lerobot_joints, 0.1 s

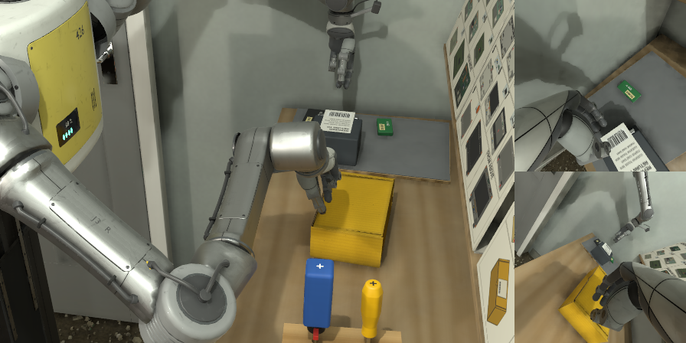R joints 51 24 -62 114 48 -60 -6, 532 147 152, 24 10 -97, -3 99 10, 14, tips 16 36 135, 26 65 135, 6 65 135, -11 44 71. L joints 52 93 -72 85 99 -68 91, 528 673 163, -2 -59 -81, -3 -81 59, 27, tips 15 -29 134, 25 -73 136, 7 -73 135, -10 -43 72. Torso joints 825. Base. Camera 612 -914 880, -16 83 -53, 98 18 -1
{"right_j1.pos": 51.2, "right_j2.pos": 23.6, "right_j3.pos": -61.8, "right_j4.pos": 114.0, "right_j5.pos": 48.3, "right_j6.pos": -60.4, "right_j7.pos": -5.7, "right_grip.pos": 13, "right_thumb_x.pos": 16.0, "right_thumb_y.pos": 35.5, "right_thumb_z.pos": 134.6, "right_index_x.pos": 25.8, "right_index_y.pos": 65.4, "right_index_z.pos": 135.3, "right_middle_x.pos": 6.4, "right_middle_y.pos": 65.5, "right_middle_z.pos": 135.0, "right_ring_x.pos": -10.6, "right_ring_y.pos": 43.7, "right_ring_z.pos": 71.1, "left_j1.pos": 51.8, "left_j2.pos": 92.6, "left_j3.pos": -71.9, "left_j4.pos": 84.6, "left_j5.pos": 98.5, "left_j6.pos": -68.3, "left_j7.pos": 90.9, "left_grip.pos": 26, "left_thumb_x.pos": 15.1, "left_thumb_y.pos": -29.2, "left_thumb_z.pos": 133.9, "left_index_x.pos": 25.4, "left_index_y.pos": -72.5, "left_index_z.pos": 135.5, "left_middle_x.pos": 6.7, "left_middle_y.pos": -72.9, "left_middle_z.pos": 135.1, "left_ring_x.pos": -10.3, "left_ring_y.pos": -43.4, "left_ring_z.pos": 71.7, "t1.pos": 825.1, "forward.pos": 0.0, "left.pos": 0.0, "turn_left.pos": 0.0}

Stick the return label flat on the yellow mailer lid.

{"right_j1.pos": 51.3, "right_j2.pos": 23.6, "right_j3.pos": -61.8, "right_j4.pos": 113.9, "right_j5.pos": 48.3, "right_j6.pos": -60.4, "right_j7.pos": -5.8, "right_grip.pos": 13, "right_thumb_x.pos": 16.0, "right_thumb_y.pos": 35.2, "right_thumb_z.pos": 134.6, "right_index_x.pos": 25.8, "right_index_y.pos": 65.6, "right_index_z.pos": 135.4, "right_middle_x.pos": 6.3, "right_middle_y.pos": 65.6, "right_middle_z.pos": 135.1, "right_ring_x.pos": -10.6, "right_ring_y.pos": 42.9, "right_ring_z.pos": 71.2, "left_j1.pos": 50.1, "left_j2.pos": 90.5, "left_j3.pos": -72.3, "left_j4.pos": 83.5, "left_j5.pos": 97.5, "left_j6.pos": -65.9, "left_j7.pos": 91.4, "left_grip.pos": 27, "left_thumb_x.pos": 15.3, "left_thumb_y.pos": -28.9, "left_thumb_z.pos": 133.9, "left_index_x.pos": 25.5, "left_index_y.pos": -72.5, "left_index_z.pos": 135.5, "left_middle_x.pos": 6.7, "left_middle_y.pos": -73.2, "left_middle_z.pos": 134.8, "left_ring_x.pos": -10.3, "left_ring_y.pos": -43.4, "left_ring_z.pos": 71.8, "t1.pos": 825.0, "forward.pos": 0.0, "left.pos": 0.0, "turn_left.pos": 0.0}
